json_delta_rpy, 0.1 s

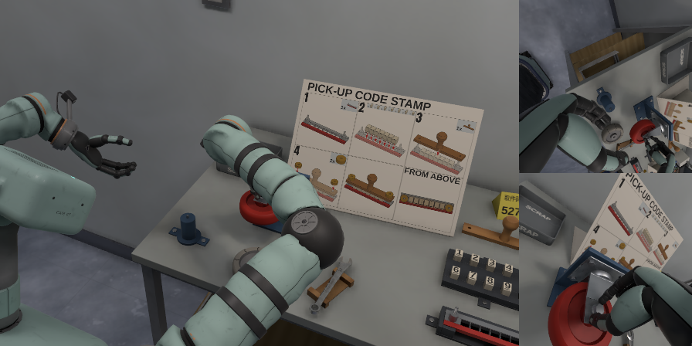R 640 -167 985, -1 0 -100, 87 -49 -1, 7, tips 12 26 104, 14 54 105, 5 38 53. L 537 95 1066, 41 -91 0, 0 0 100, 45, tips 13 -11 104, 18 -68 105, 4 -68 105. Base. Camera -156 -493 1682, 74 31 -60, 41 -91 3

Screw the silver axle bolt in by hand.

{"right": {"rotation": {"roll": 0.1, "pitch": 0.0, "yaw": 11.6}, "grip": 0.12, "middle": {"middle_x": 0.0, "middle_y": -1.0, "middle_z": 4.0}}, "left": {"grip": 0.56}}
